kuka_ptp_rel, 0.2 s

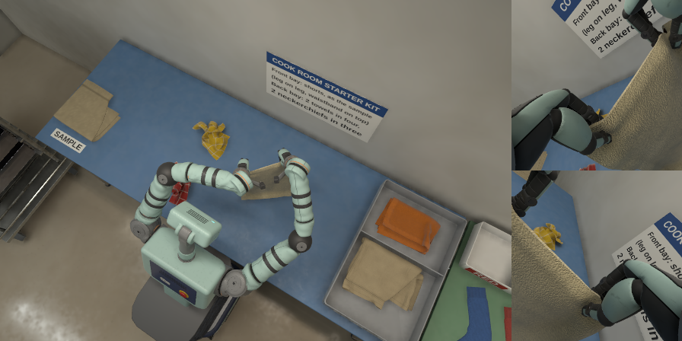R joints 124 57 -49 66 134 -109 31, 633 -140 310, 4 5 -100, 66 75 6, 2, tips 11 26 104, 18 39 104, 2 42 107. L joints 160 30 -90 70 153 -140 153, 521 -33 312, 5 3 -100, -82 -57 -6, 1, tips 13 -28 104, 18 -41 105, 2 -41 106. Torso joints 90. Base. Camera 128 -360 1707, 28 20 -94, 52 -85 -2

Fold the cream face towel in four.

R: PTP_REL {A1 2.40, A2 0.43, A3 -0.26, A4 -1.15, A5 -0.98, A6 -0.24, A7 2.36}
R: GRIP(0.0)
L: PTP_REL {A1 0.49, A2 -0.20, A3 1.87, A4 -2.81, A5 -2.01, A6 -1.21, A7 -4.47}
L: GRIP(0.0)
